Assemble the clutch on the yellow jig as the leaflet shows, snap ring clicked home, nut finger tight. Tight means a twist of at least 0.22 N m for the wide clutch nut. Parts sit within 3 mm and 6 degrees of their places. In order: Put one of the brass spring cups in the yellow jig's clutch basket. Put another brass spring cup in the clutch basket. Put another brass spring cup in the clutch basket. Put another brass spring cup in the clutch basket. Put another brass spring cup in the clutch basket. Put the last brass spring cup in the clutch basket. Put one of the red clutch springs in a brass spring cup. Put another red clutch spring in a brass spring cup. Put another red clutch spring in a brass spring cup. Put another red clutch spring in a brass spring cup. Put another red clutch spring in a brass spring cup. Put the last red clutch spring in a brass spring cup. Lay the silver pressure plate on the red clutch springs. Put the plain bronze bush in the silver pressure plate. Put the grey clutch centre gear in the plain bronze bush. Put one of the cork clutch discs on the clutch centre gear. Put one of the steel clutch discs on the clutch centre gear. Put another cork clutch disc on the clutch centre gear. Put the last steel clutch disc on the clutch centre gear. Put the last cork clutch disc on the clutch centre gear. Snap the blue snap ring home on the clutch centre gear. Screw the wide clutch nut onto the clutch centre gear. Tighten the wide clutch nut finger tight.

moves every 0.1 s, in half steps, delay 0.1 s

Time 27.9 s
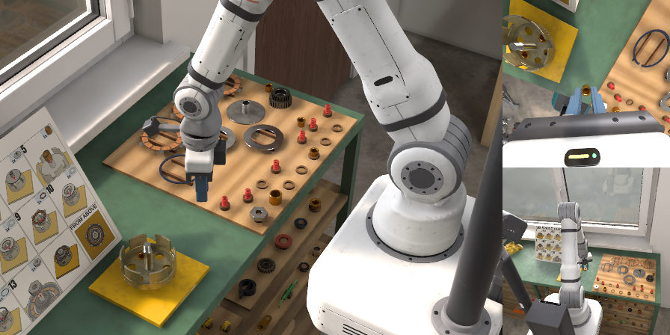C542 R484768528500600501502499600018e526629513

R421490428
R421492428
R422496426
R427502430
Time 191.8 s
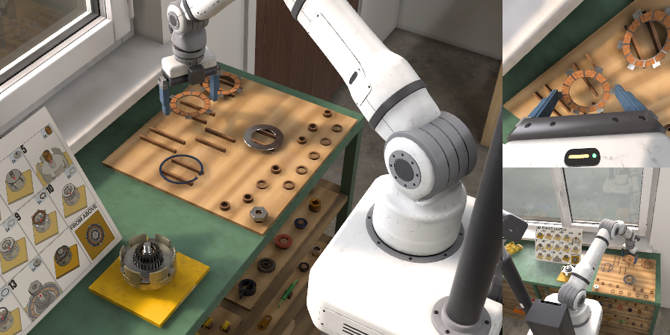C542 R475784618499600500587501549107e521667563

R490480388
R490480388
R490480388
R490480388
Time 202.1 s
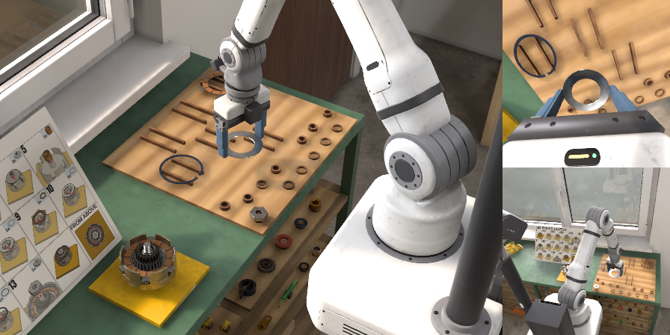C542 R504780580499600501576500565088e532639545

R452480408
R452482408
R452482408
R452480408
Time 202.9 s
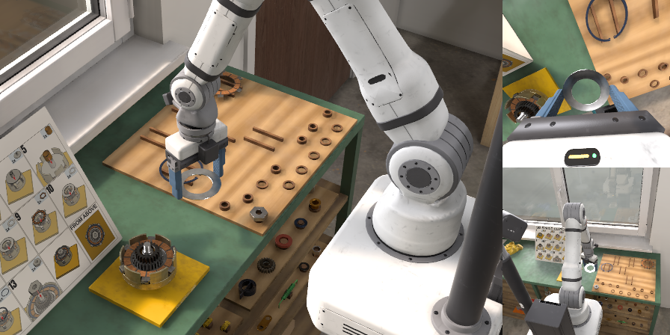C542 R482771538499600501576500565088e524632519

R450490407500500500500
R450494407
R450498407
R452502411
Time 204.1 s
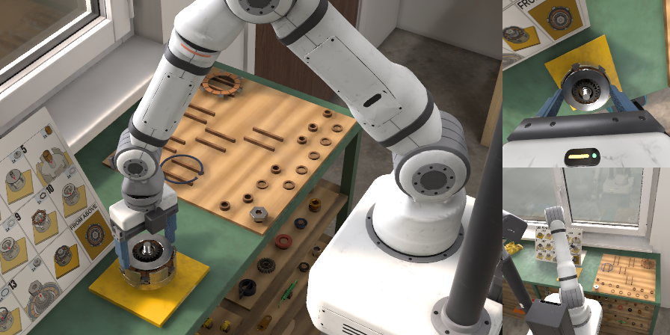C542 R463777501499600500576501565088e510639498

hold
R500500500
R500502500500500500522
hold
hold
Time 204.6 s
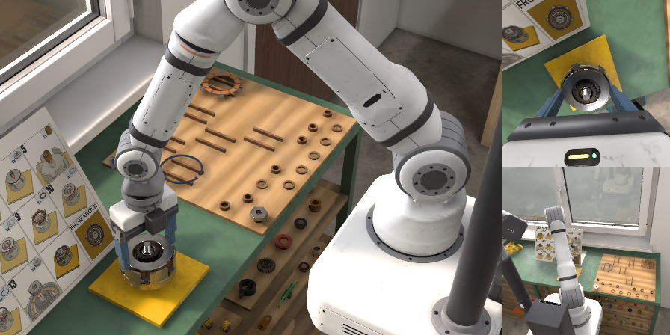C542 R463778501499600500576501565088e510639498

hold
hold
hold
hold
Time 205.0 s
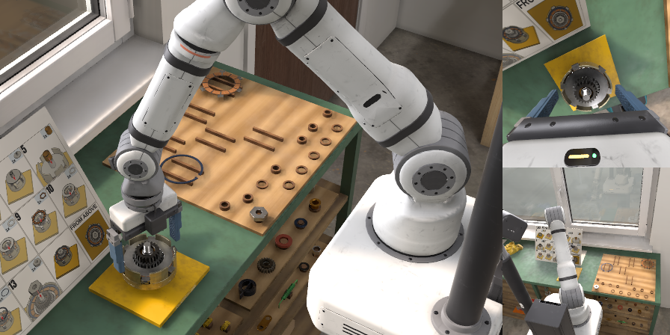C542 R463778501499600500576501565110e510639498

hold
R500478500
R501458506
R507452532
R511460561500502500500
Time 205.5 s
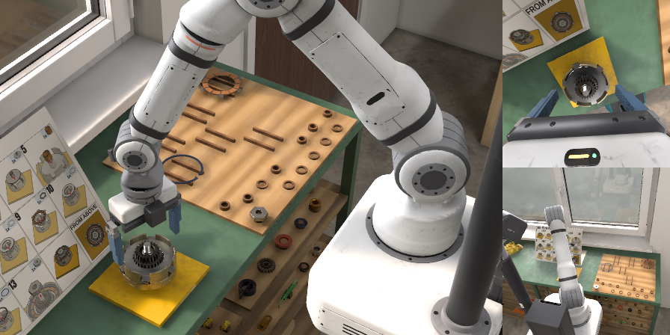C542 R463772502499600500576501565110e513637498

R515478586500504500500
R518496600500504500500
R519506606500504500500
R519508606500504500500
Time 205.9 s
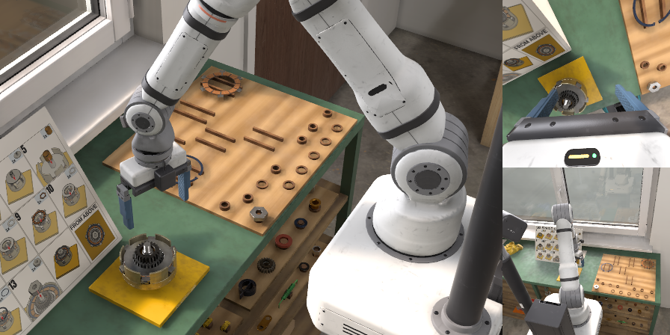C542 R466768518499600500577501564110e518634507

R521506607501504498500
R521506607501504498500
R519506606500504500500
R518508607502504501500
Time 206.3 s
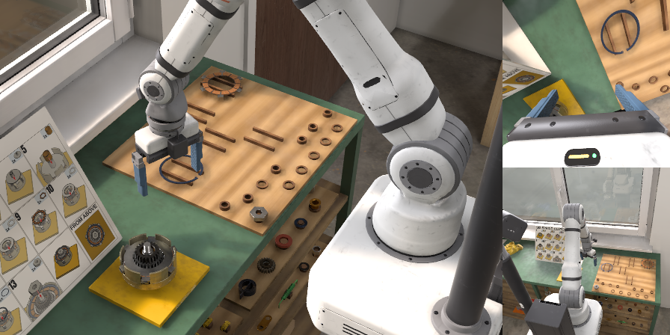C542 R471770544499600499579501561110e519636520

R519508606502504501500
R519506606
R521506607501504498500
R519508609501504498500
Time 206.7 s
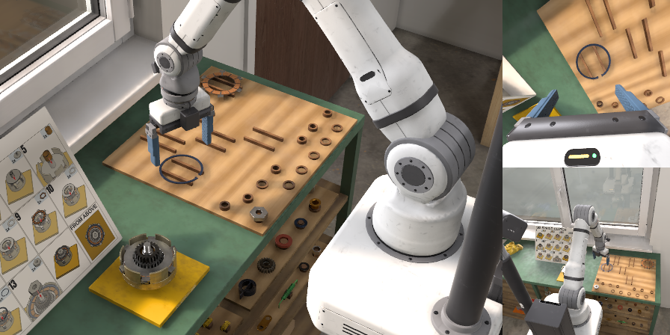C542 R475772567499600500581501559110e521639533

R519508606500504500500
R519508606502504501500
R519506606502504501500
R519508606501504498500
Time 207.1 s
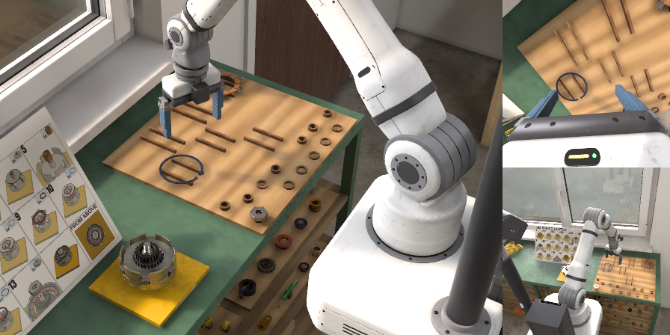C542 R479773590499600500583501556110e524645545

R518508607501506498500
R518508607
R519506606502504501500
R521506607502504501500
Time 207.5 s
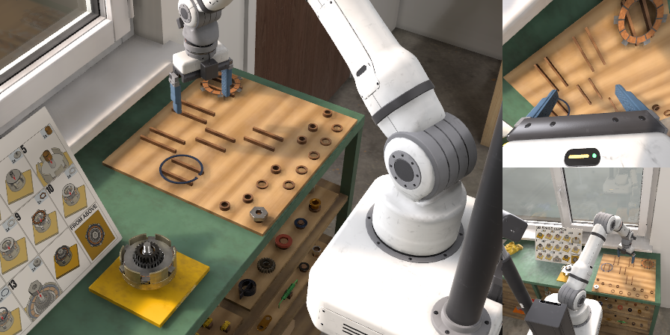C542 R482775610499600500584501554110e526654557

R521508607500504500500
R519508606500504500500
R518508607502504501500
R518510603502504501500
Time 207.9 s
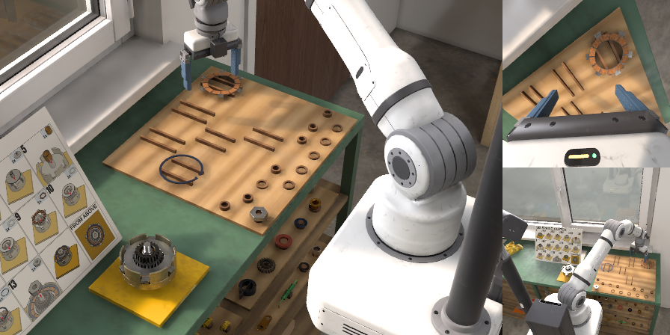C542 R487776635499600499586501551110e529666569

R515522586
R511534564501502498500
R506538533
R502532511502502501500
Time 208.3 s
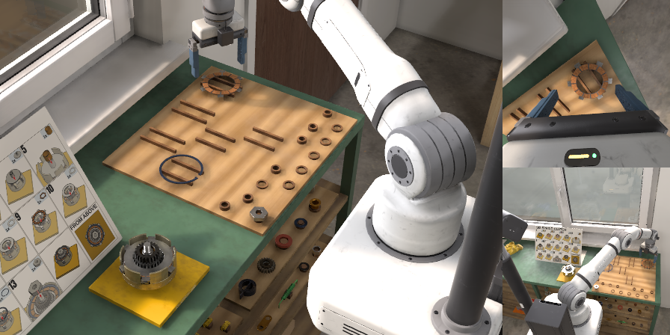C542 R490780651499600499587501550110e531683578

R500518500
hold
R500502500
hold
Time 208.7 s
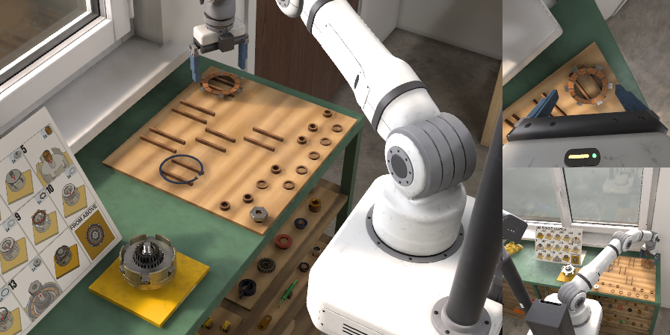C542 R490785653499600500587501549110e531687579

hold
hold
R501512498502500497500
R502524497506500492500
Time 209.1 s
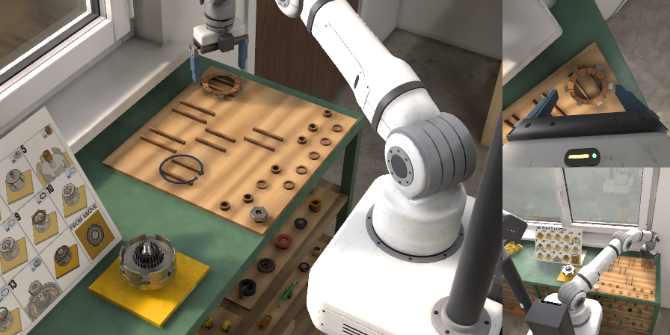C542 R490785653499600500587501549110e531687579

R503528495504500491500
R505520496503500492500
R507514500
R508512503
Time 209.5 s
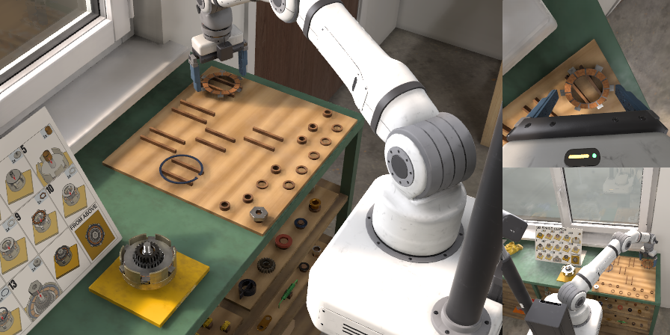C542 R491790652505600503587494549110e529689579

R506512502498500506500
R502510501494500513500
hold
R500500500498500503500
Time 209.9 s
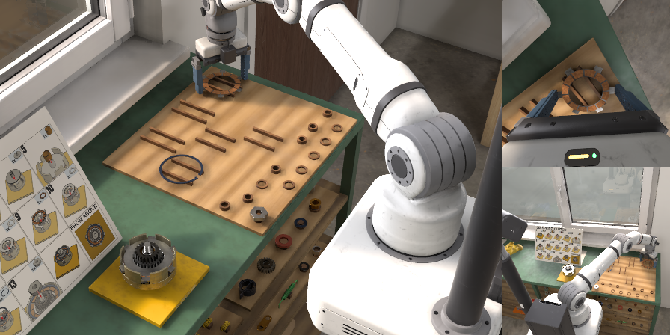C542 R492793652500600501587500549110e531690580

hold
R501500498500500500492
hold
hold
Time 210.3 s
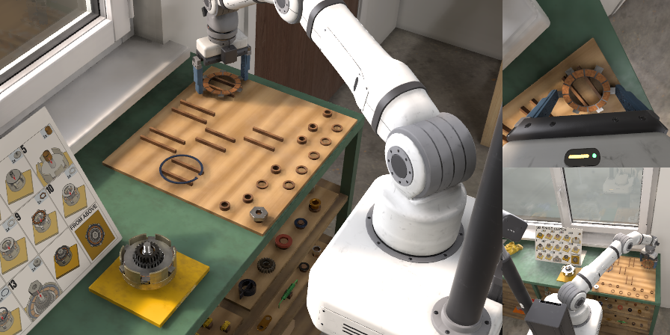C542 R492793652499600500587500549110e531691580

hold
hold
hold
R500478500500500500494
R499456492
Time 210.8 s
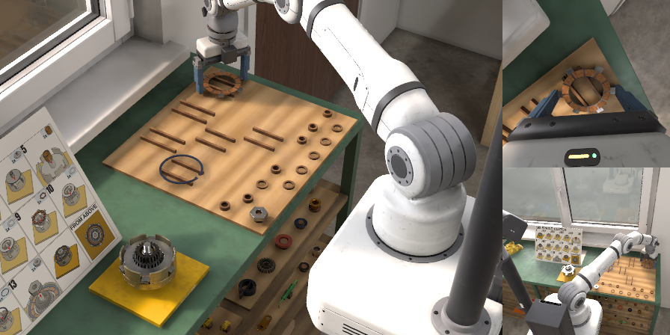C542 R492793652499600500587500549107e531691580

R493448461
R485458426
R480470406
R482480397
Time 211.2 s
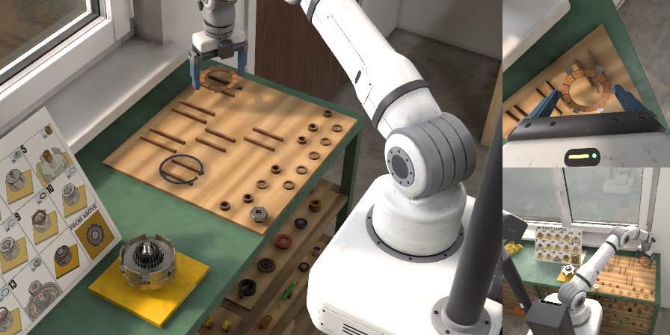C542 R490784644499600501587500549107e531678576

R481484394
R481484394
R481484394
R481486394
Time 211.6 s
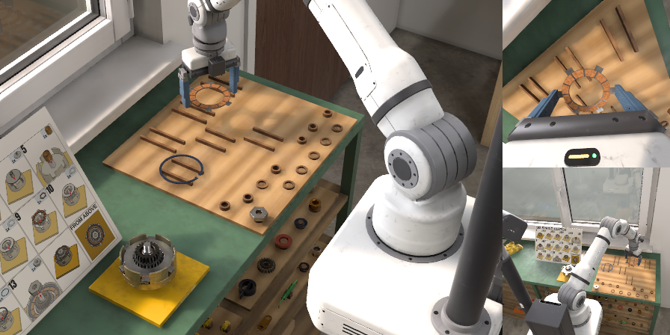C542 R486780619499600501587500549107e527662565

R479486393
R481486394
R481484394
R481484394
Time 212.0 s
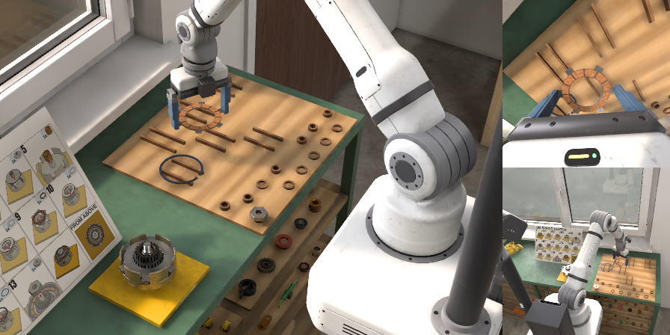C542 R481778597499600501587500549107e524651553

R480486396
R480486396
R480486396
R481486394
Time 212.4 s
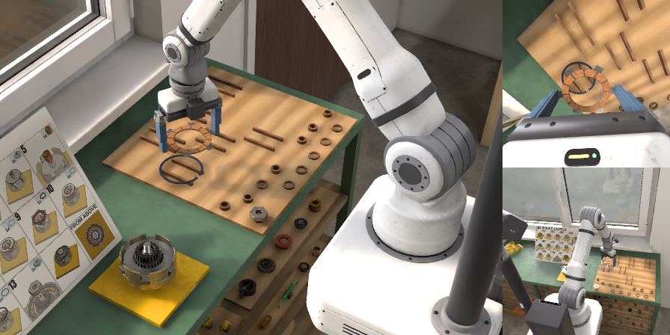C542 R477775574499600500587500549107e522644540

R481486394
R481486394
R479486393
R479486393
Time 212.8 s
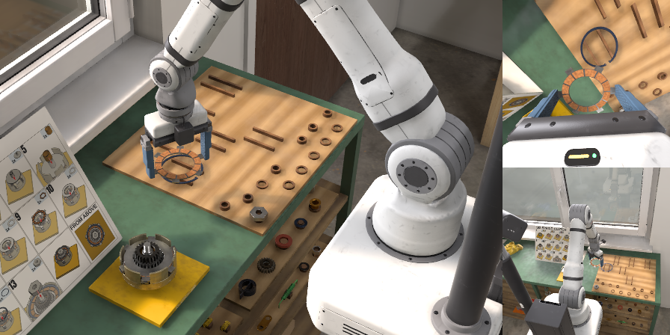C542 R473772551499600500587501549107e520638527

R481488394
R480490396500498500500
R480494396
R479496393
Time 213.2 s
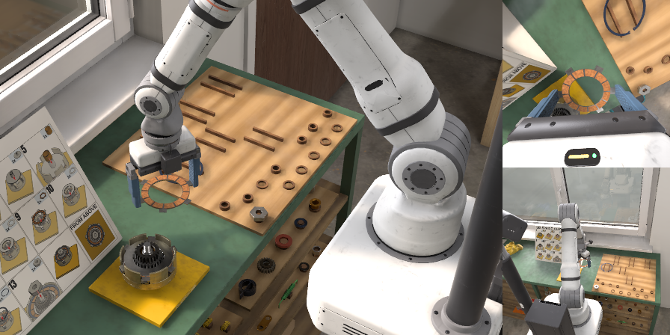C542 R468770529499600501587500550107e518635514

R479498393
R480502399
R484518418
R490536442
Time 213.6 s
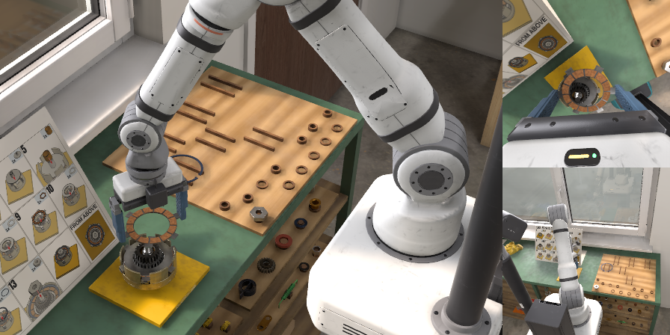C542 R464769509499600501587500550107e516634502

R495540469
R500532490
R500518500
hold
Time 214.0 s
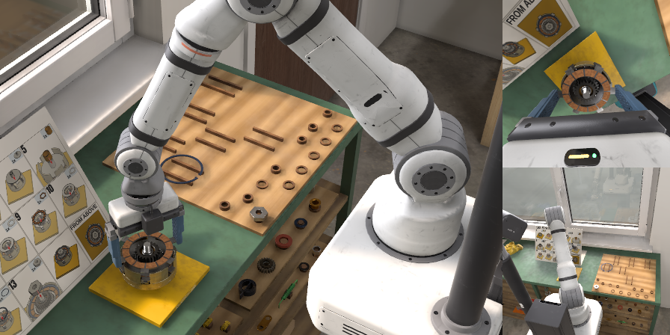C542 R463777501499600500587501550107e510639498

hold
hold
hold
R500504500
R500508500
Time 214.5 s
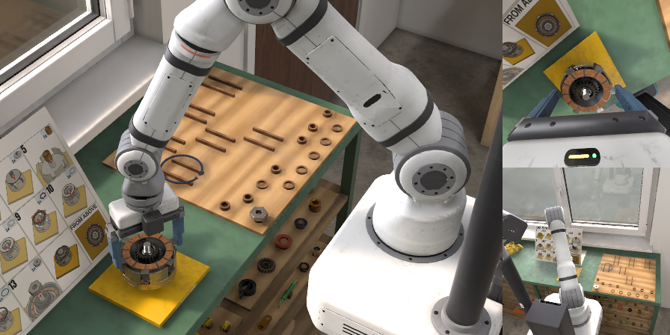C542 R463778501499600500587501550107e510639498

R500510500
R500510500
hold
hold
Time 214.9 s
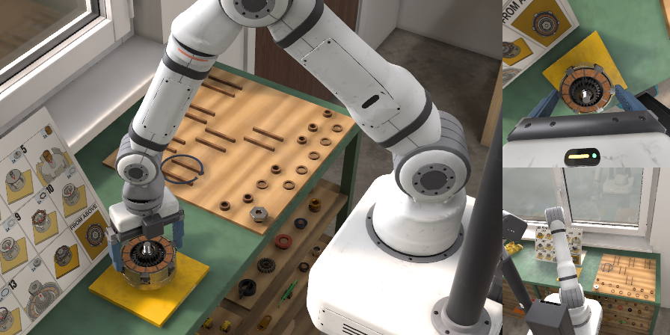C542 R463780501499600500587501550107e508641498

hold
R500504500
R500510500500500500514
hold
hold
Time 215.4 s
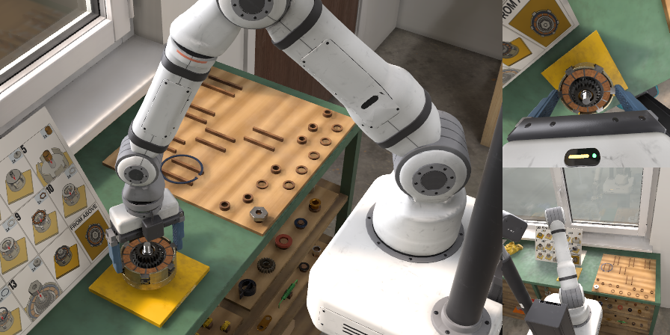C542 R463781501499600500587501550107e508641498

hold
hold
hold
R502482501
R502460501
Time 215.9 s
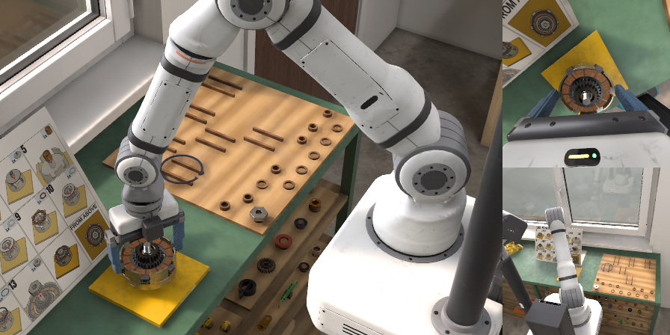C542 R463781501499600500587500550110e508642498

R502438514500498500500
R504432529500494500493
R507456561500488500500
R511486588500482500500
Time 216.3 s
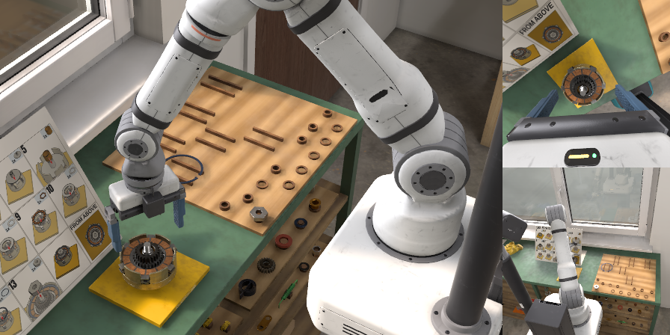C542 R463770504499600500586501551110e515635499

R514506602500480500500
R513508604500480500500
R514510602500480500500
R514512602500478500500
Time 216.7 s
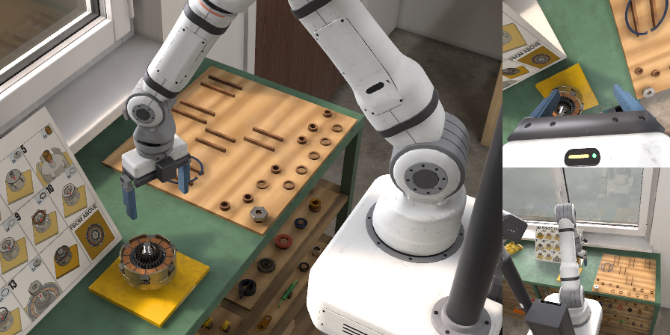C542 R466769527499600500577501564103e517634510

R514514602500478500500
R515516601503480500500
R515518601503480500500
R512520601502480501500
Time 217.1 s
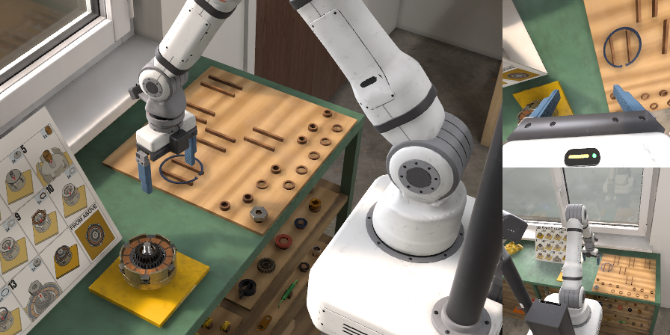C542 R470772549499600500566501575103e518638523

R512520601500480500500
R513522597500482500500
R511532578502486501500
R508542555502488501500
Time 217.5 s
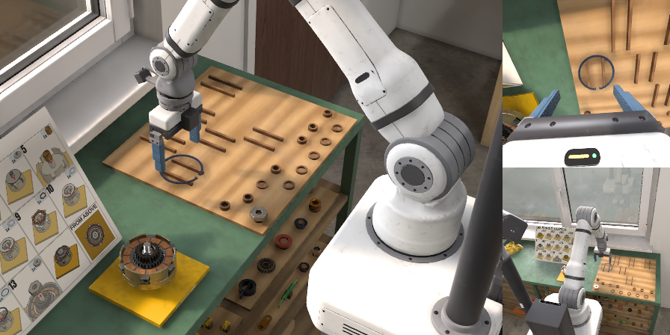C542 R472776568499600499555501583103e518644536

R503540527
R501532508
R501518498
hold
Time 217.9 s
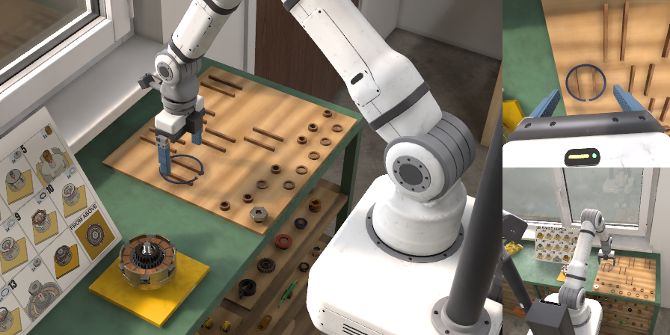C542 R473785575499600500551501586103e516650542

hold
R500500500
R500500500
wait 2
R500510500
R499522502
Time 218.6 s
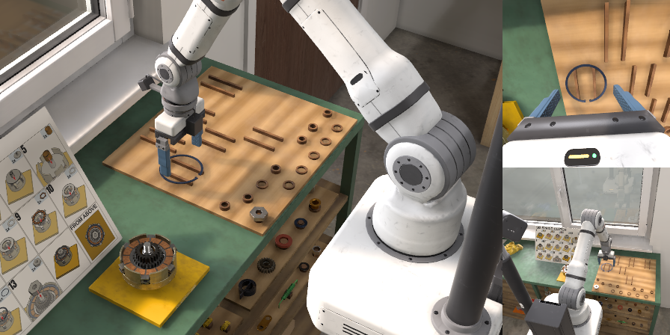C542 R473785575499600500551501586103e515651543

R497528500
R497528500
R499522502
R500516500
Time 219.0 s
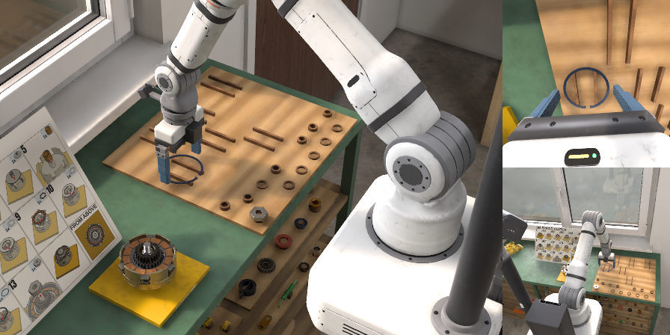C542 R472791575499600500551501586103e513655544

R500508500
hold
hold
R500498500500500500484
hold
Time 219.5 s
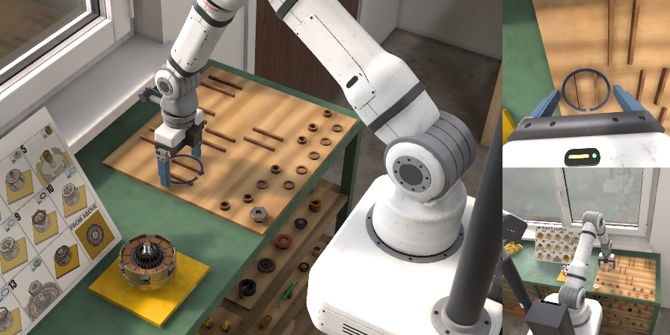C542 R472793575499600500551501586103e512656545

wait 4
R500500500500500500494
hold
hold
R501478498
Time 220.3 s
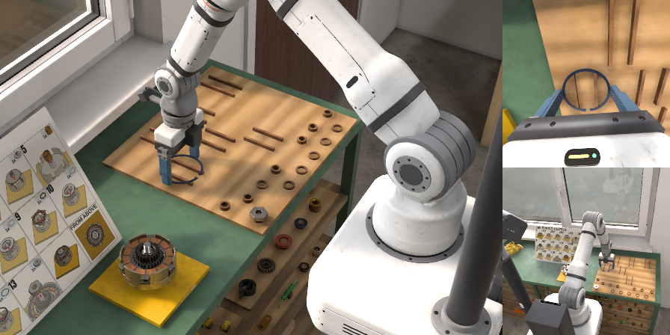C542 R472793575499600500551501586092e512656545

R501456491
R496442461
R490444430
R486452408
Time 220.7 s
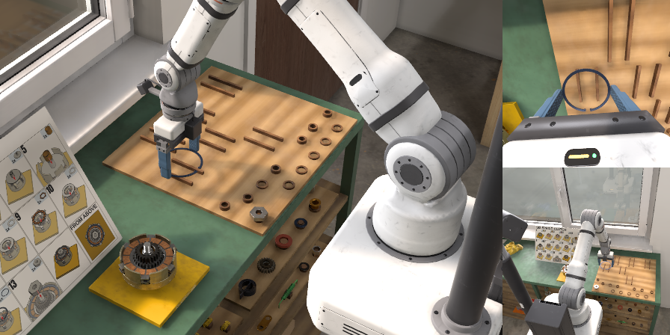C542 R472785572498600500551501586092e515650541

R488460399
R488464394
R487464393
R486468395
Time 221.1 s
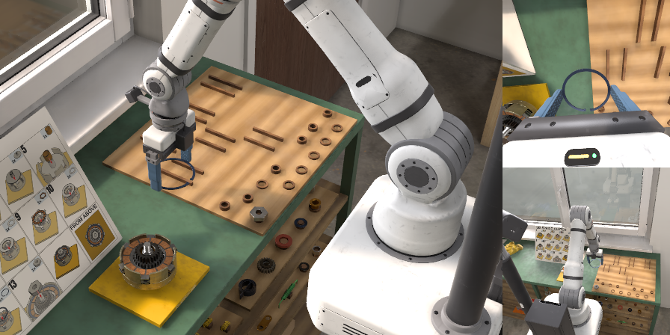C542 R469776551499600500551500586092e516641527

R487472393
R486480390
R486484390500500500500
R486492390
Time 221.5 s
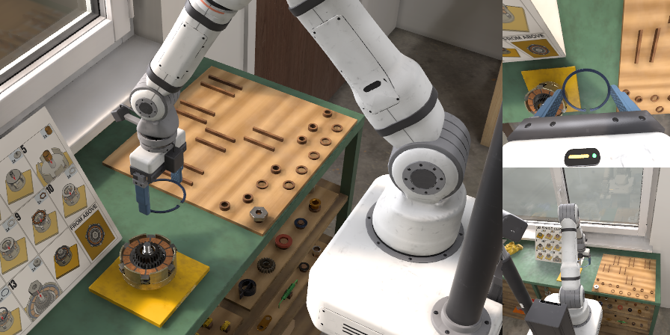C542 R466770528499600500551501586092e517635513

R487500393
R488516409
R491532433
R494536464
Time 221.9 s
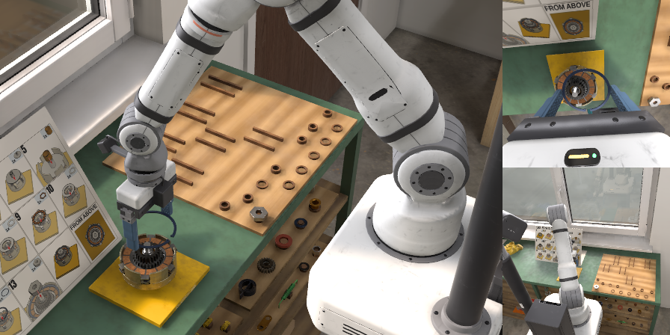C542 R464771506499600501551500586092e515635500

R498532489
R500518500
hold
R500500500
